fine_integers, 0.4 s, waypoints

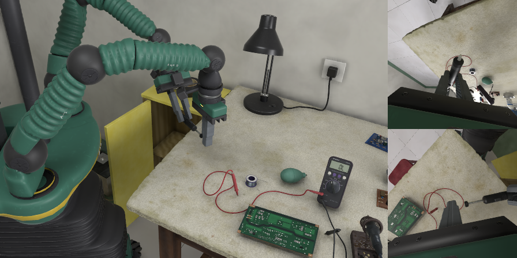R 550 -98 932, 0 0 -100, -47 88 0, 0. L 485 25 938, 30 -57 -76, 88 47 -1, 18. Base. Camera 458 -1050 1629, 4 82 -56, 100 -4 2
55005,-9819,93249,7569,-30472,46,0,48544,2517,93770,12821,21477,-4760,1809,0,0,0

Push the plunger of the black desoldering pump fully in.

53945,-7693,93325,7698,-30428,47,36,48542,2542,93782,12816,21471,-4767,0,5,-2,1
